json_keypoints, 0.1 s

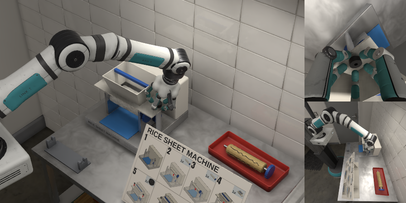R 721 -46 194, -6 36 -93, -6 93 36, 40, tips 0 -28 146, 27 -9 146, 16 23 146, -16 22 147, -26 -8 146. Base. Camera -195 -1190 1438, 47 60 -65, 78 -63 -3
{"arm": {"points": [728.2, -89.7, 305.4, 722.6, -74.1, 182.9, 719.2, -18.7, 204.6], "thumb": [0.0, -27.8, 146.2], "index": [26.5, -8.6, 146.3], "middle": [16.4, 22.5, 146.5], "ring": [-16.4, 22.4, 146.6], "little": [-26.1, -8.4, 146.5]}, "base": [0.0, 0.0, 0.000]}

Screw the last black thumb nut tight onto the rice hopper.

{"arm": {"points": [727.3, -84.8, 302.2, 731.9, -69.7, 179.5, 709.0, -18.3, 199.6], "thumb": [0.0, -27.9, 146.0], "index": [26.7, -8.6, 146.3], "middle": [16.0, 22.6, 146.4], "ring": [-16.5, 22.7, 146.7], "little": [-25.8, -7.9, 145.8]}, "base": [-0.1, 0.0, 0.000]}
